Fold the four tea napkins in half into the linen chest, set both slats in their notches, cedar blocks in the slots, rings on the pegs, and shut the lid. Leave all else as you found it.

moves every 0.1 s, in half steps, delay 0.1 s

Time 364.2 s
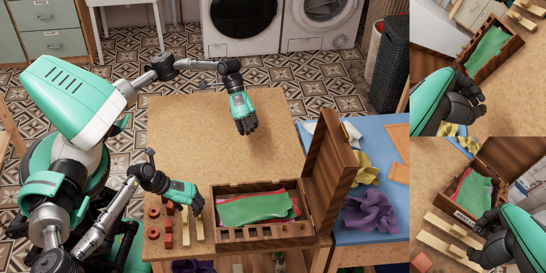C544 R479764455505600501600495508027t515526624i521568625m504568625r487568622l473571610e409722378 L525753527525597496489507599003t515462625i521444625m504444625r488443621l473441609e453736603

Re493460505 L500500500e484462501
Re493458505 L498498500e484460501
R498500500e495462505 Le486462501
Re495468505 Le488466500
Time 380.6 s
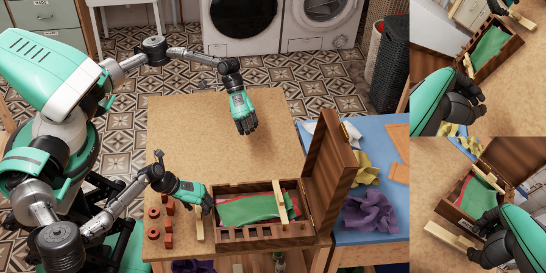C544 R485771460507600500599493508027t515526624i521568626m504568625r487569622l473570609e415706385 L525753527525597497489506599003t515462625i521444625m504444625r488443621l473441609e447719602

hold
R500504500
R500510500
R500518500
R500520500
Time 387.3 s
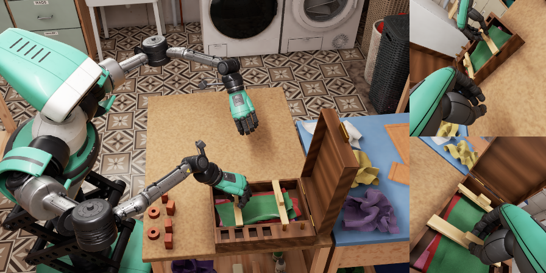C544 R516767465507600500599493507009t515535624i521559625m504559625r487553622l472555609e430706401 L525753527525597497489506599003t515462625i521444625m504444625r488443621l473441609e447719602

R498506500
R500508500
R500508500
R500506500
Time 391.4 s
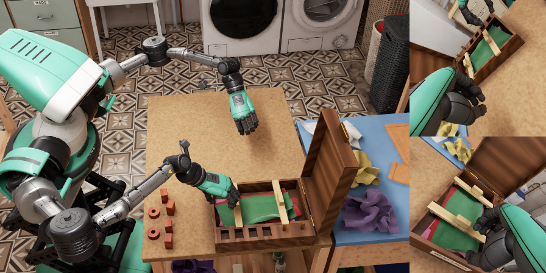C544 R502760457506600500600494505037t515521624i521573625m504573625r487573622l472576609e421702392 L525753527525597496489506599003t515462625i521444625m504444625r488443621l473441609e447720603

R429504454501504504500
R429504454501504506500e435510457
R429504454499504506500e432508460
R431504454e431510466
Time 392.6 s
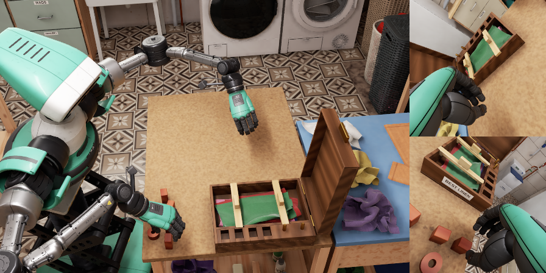C544 R463768437501600499600499500037t515521624i521573625m504573625r487573622l472576609e383714372 L524753527525597496489506599003t515462625i521444625m504444625r488443621l473441609e447719602

hold
R500500500
hold
hold
R500504500
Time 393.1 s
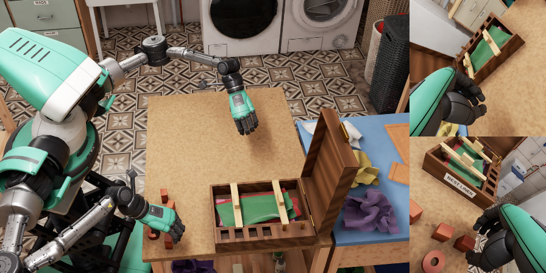C544 R463770437501600499600499500037t515521624i521573625m504573625r487573622l472576609e383715372 L525753527525597497489506599003t515462625i521444625m504444625r488443621l473441609e447719602

R500510500
R500516500
R500520500
R500520500
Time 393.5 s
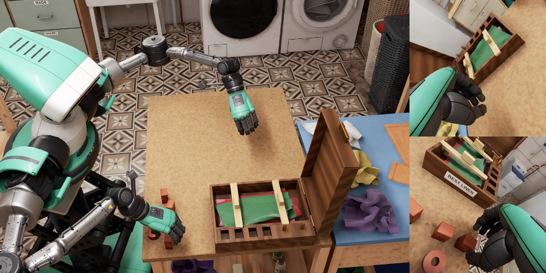C544 R463773437500600499600500500037t515521624i521573625m504573625r487573622l472576609e383716372 L525753527525597497489506599003t515462625i521444625m504444625r488443621l473441609e447719602

R500518500
R500516500
R500514500
hold
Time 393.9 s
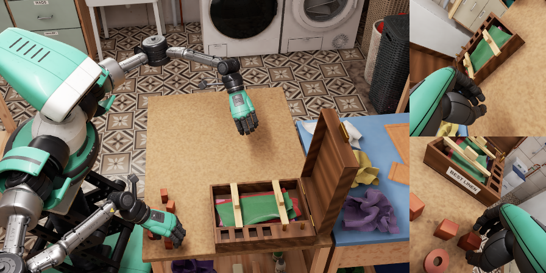C544 R463777437500600499600500500037t515521624i521573625m504573625r487573622l472576609e384716372 L525753527525597497489506599003t515462625i521444625m504444625r488443621l473441609e447719602

R498502500
hold
hold
Rt500503500i500497500m500497500r500497500l500497500
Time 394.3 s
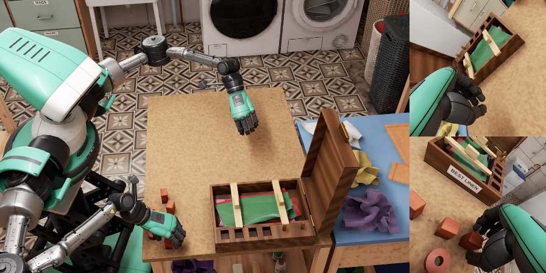C544 R463777437501600499600499500037t515521624i521573625m504573625r487573622l472576609e384717372 L525753527525597497489506599003t515462625i521444625m504444625r488443621l473441609e447719602

Rt500505500i500495500m500495500r500494500l500495500
Ri500495500m500495500l500495500
Rt500504500i500495500m500495500r500494500l500495500
Rt500504500i500495500m500495500r500494500l500495500
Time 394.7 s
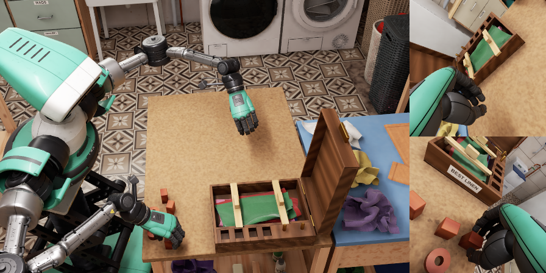C544 R463777437501600499600499500027t515526624i521567625m504568625r487567622l472570609e384717372 L525753527525597497489506599003t515462625i521444625m504444625r488443621l473441609e447719602

Rt500504500i500495500m500495500r500494500l500495500
Rt500504500i500495500m500495500r500494500l501495500
Rt500504500i500494500m500494500r500494500l501495500
Rt500503499i500498499m500499499r500496500l500494500
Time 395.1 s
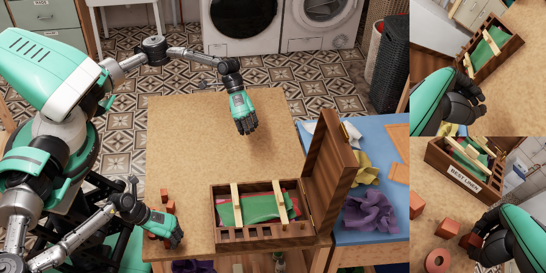C544 R463777437501600499600499500019t515528625i521562626m504562626r487559622l473564609e384717372 L525753527525597497489506599003t515462625i521444625m504444625r488443621l473441609e447719602

Rt501510497i500496498m500498498
Rt502517495i500493497m500497498
Rt502517495i499491497m500496498
Ri499490497m500494498l500499500
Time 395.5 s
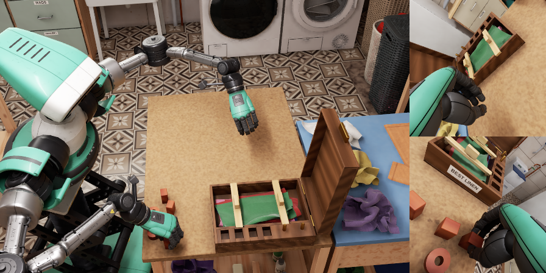C544 R463777437501600499600499500017t515531624i521563625m504563625r487557622l472559609e384717372 L525753527525597497489506599003t515462625i521444625m504444625r488443621l473441609e447719602

hold
hold
hold
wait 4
R500482500
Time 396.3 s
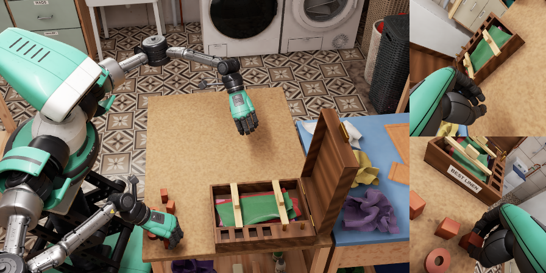C544 R463777437501600499600499500017t515530624i521563625m504563625r487557622l472559609e384717372 L525753527525597497489506599003t515462625i521444625m504444625r488443621l473441609e447719602

R500464500
R506452501
R516448501t500515495
R527444501e517472505 Le500502500
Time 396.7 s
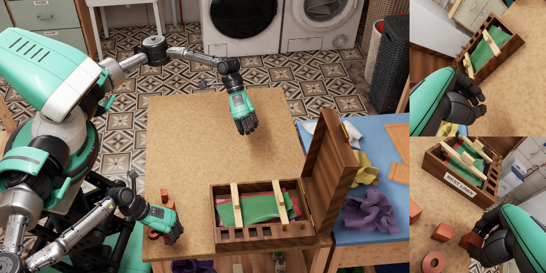C544 R464770437501600499600499500017t515530624i521563625m504563625r487557622l472559609e383715372 L525753527525597497489506599003t515462625i521444625m504444625r488443621l473441609e447719602

R535444502e524466508
R551458503500498500500
R566474504
R576482502500498500500
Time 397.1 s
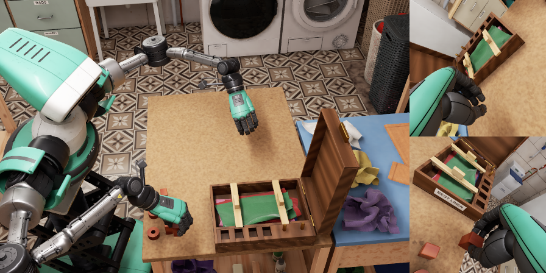C544 R475760438500600499600500501017t514531624i521563625m504563625r487557622l472559609e392708375 L525753527525597497489506599003t515462625i521444625m504444625r488443621l473441609e447720602

R580484504
R582484503500498500500e555480524
R584484503500496498500e554478529
R584490503e552484529
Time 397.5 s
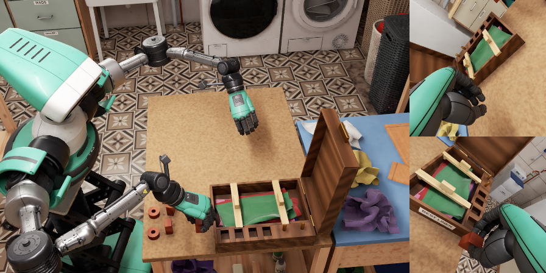C544 R493757438500600499600500502017t514531624i521563625m504563625r487557622l472559609e405704380 L525753527525597497489506599003t515462625i521444625m504444625r488443621l473441609e447720602

R584496503502498498500e552492531
R584500503500498498500e555498535
R582504503500498498500e556500539
R580502504500498498500
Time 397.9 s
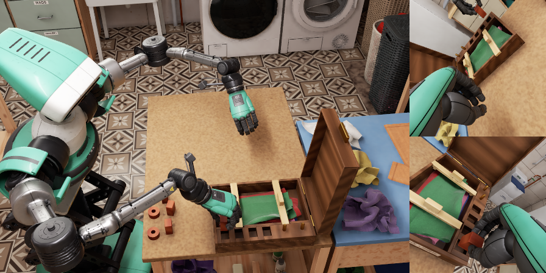C544 R508756439500600499600500504017t514531624i521563625m504563625r487557622l472559609e414703386 L525753527525597497489506599003t515462625i521444625m504444625r488443621l473441609e447720602

R578502502500496498500
R573502501
R567506500
R561510501500498498500
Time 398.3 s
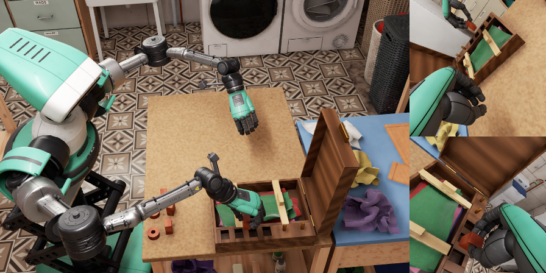C544 R524757440500600500600500506017t514531624i521563625m504563625r487557622l472559609e425704395 L525753527525597497489506599003t515462625i521444625m504444625r488443621l473441609e447720602

R555516500
R547518500e531514535
R536518499e526508532
R520512500
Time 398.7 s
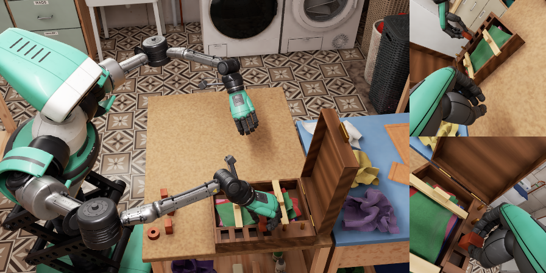C544 R536761440500600500600500507017t514531624i521563625m504563625r487557622l472559609e434708404 L525753527525597497489506599003t515462625i521444625m504444625r488443621l473441609e447720602

hold
R500500498
R500498498
hold
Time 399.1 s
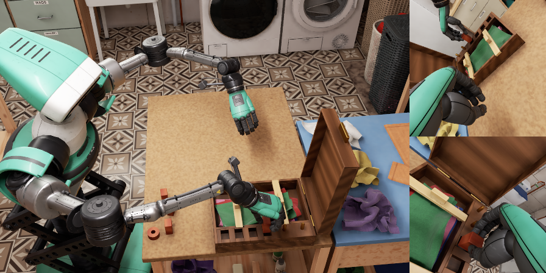C544 R537761440501600500600499507017t514531624i521563625m504563625r487557622l472559609e434708405 L525753527525597497489506599003t515462625i521444625m504444625r488443621l473441609e447720602

R502500500
R502502498
R502506498
R502506498
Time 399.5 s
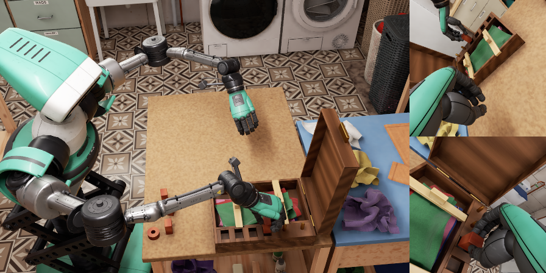C544 R537762440501600500600499507017t514531624i521563625m504563625r487557622l472559609e434708405 L525753527525597497489506599003t515462625i521444625m504444625r488443621l473441609e447720602

R500508500
R500508500
R500508500
R500508500
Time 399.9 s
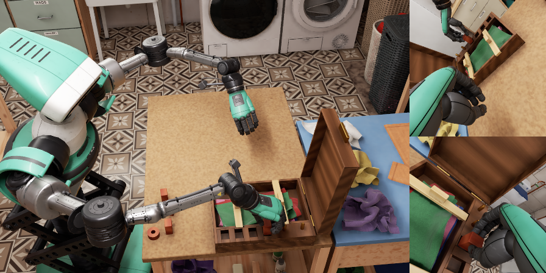C544 R538764439501600500600499507017t514531624i521563625m504563625r487557622l472559609e435709405 L525753527525597497489506599003t515462625i521444625m504444625r488443621l473441609e447720602

R498508500
R498506500
hold
R500500500
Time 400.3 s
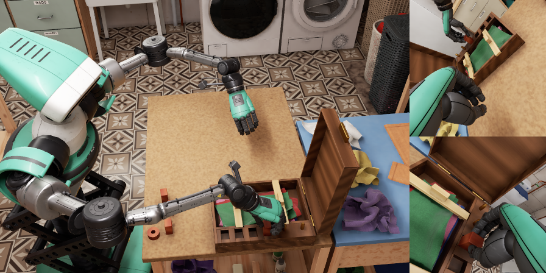C544 R538765440501600500600499507017t514531624i521563625m504563625r487557622l472559609e435710405 L525753527525597497489506599003t515462625i521444625m504444625r488443621l473441609e447720602

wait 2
R500502500
R500506500
R500508500
R498508500
